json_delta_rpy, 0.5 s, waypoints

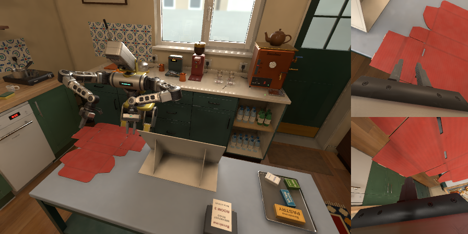R 486 -171 86, 55 -28 -79, 44 90 -1, 0. L 454 182 85, 60 9 -79, 15 -99 0, 33. Base. Camera 1271 668 800, -82 -18 -54, -23 97 3

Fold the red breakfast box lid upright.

{"right": {"position": {"x": 118.6, "y": -0.1, "z": -5.8}, "rotation": {"roll": 17.4, "pitch": 2.9, "yaw": 5.9}}, "left": {"position": {"x": -4.4, "y": -127.9, "z": -19.0}, "rotation": {"roll": -0.1, "pitch": -0.2, "yaw": -42.7}, "grip": 0.97}}
